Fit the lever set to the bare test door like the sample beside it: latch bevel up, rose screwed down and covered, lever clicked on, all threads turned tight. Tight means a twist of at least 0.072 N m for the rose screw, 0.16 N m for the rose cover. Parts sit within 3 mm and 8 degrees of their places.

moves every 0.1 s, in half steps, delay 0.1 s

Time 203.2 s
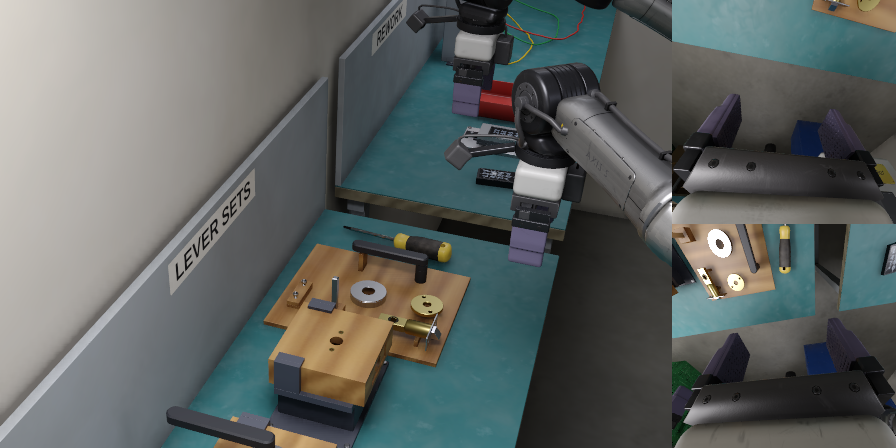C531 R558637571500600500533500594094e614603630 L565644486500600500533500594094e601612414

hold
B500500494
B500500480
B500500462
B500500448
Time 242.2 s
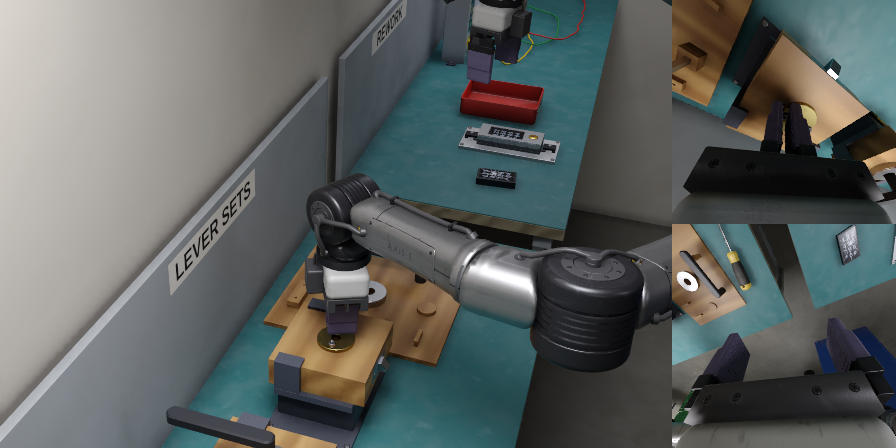C531 R570637601500600500555500583094e639602644 L509685494500600500491500400008e568632438

L500498498500592500507
L500498498500566500500e502492500
L500498498500536500500
hold
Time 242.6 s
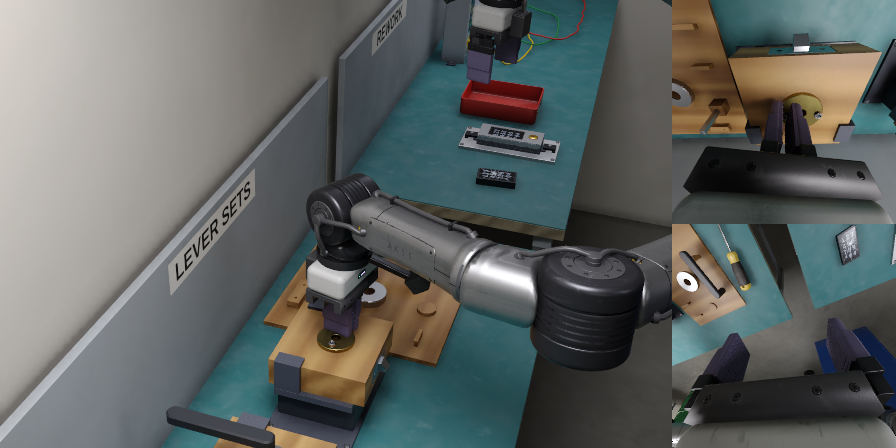C531 R570637601500600500555500583094e639603644 L509685494500600500443500418015e568632438

hold
hold
hold
hold
L500500500500450500500
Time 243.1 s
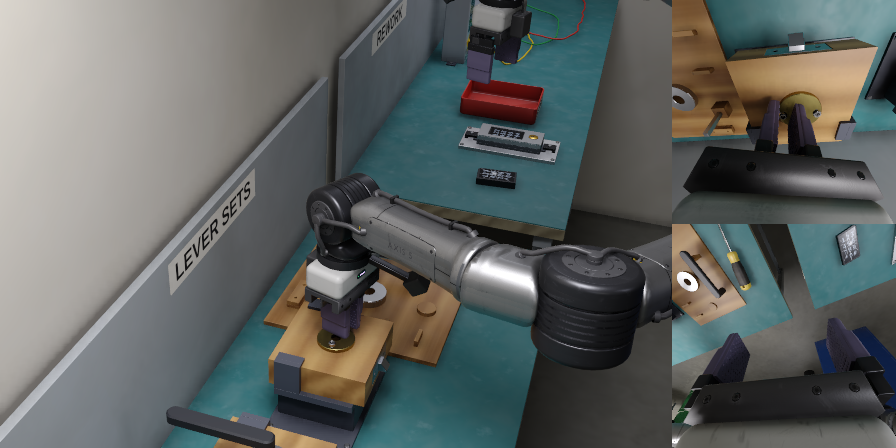C531 R570637601500600500555500583094e639603644 L509685494500600500443500418015e568632438

L500500500500402500500
L500500500500384500500
L500500500500380500500
L500500500500380500500e500496500
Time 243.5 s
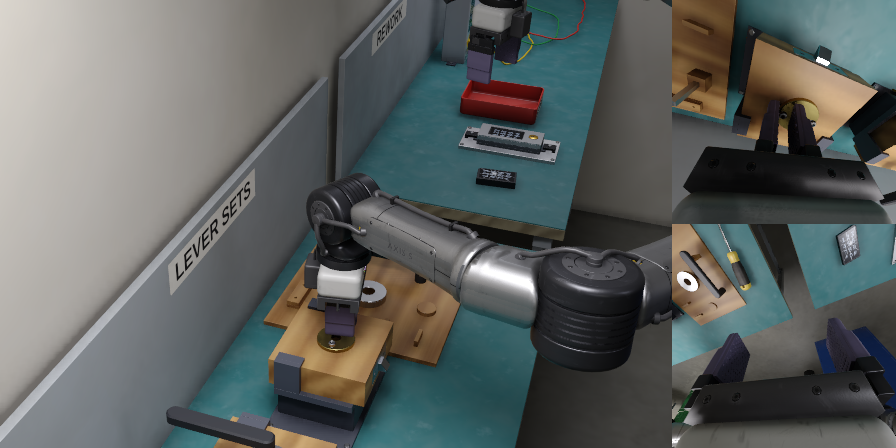C531 R570637601500600500555500583094e639603644 L509685494500600500507500400015e568633438

L500500500500380500500
L500500502500380500500
L500502500500380500500e500494502
L500500500500382500500
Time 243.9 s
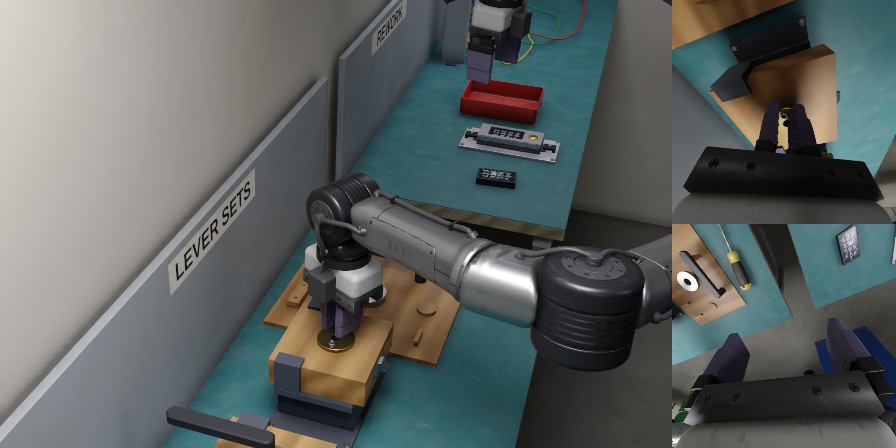C531 R570637601500600500555500583094e639603644 L509685494500600500583500444015e568632438

L500498500500382500500
L500500500500380500500
L500500500500380500500
L500500500500382500500e500496500
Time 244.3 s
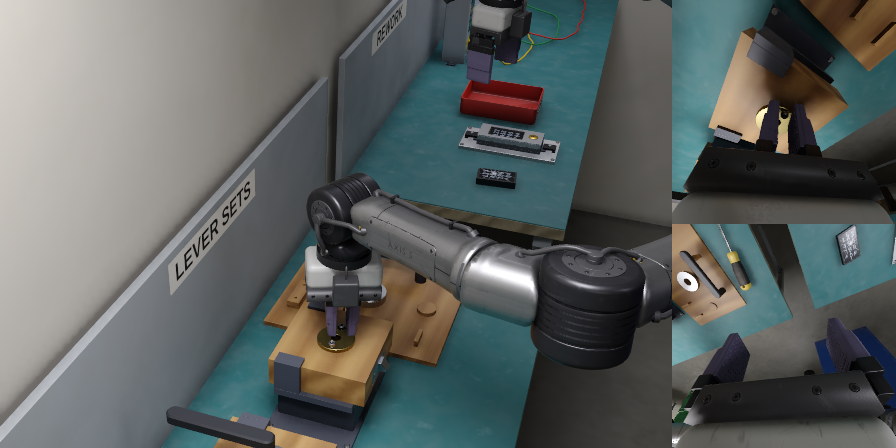C531 R570637601500600500555500583094e639603644 L509685494500600500596500529015e568632438

L500500500500382500500
L500500500500380500500
L500500500500380500500e502494500
L500500500500380500500
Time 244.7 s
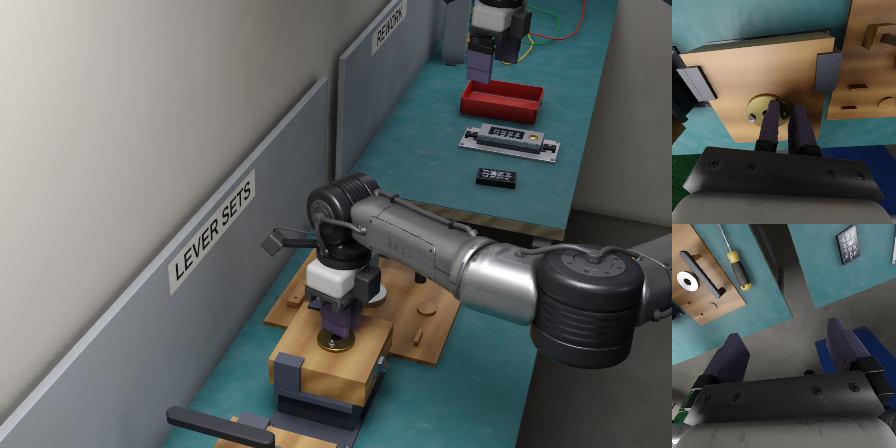C531 R570637601500600500555500583094e639603644 L509685494500600500538500592015e568631438

L500498500500380500500
L500500500500382500500
L500500500500382500500e500498500
L500500500500380500500
